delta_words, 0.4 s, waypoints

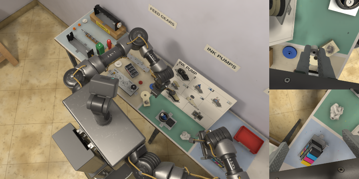R 393 1149 165, 0 100 0, -12 0 99, 110. L 192 1274 515, 0 100 0, -67 0 -74, 16. Base. Camera 1385, 3 92 39, 100 -3 0

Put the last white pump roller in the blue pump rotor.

R right 0 L right 59 down 16 near 130 tipaway 0 close 6 B500500500
